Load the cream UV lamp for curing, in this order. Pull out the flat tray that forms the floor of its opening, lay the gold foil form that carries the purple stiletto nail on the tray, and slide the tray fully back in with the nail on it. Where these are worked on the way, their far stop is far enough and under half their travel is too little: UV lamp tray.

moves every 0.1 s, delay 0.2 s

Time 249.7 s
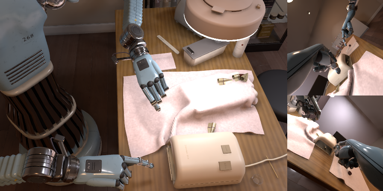C553 R488680312521598501598479507000t534619586i532667627m506562569r491558563l479558556e369658307 L512669369539588475484534593012t517437627i517386627m507430582r491437572l480440562e485628490

done
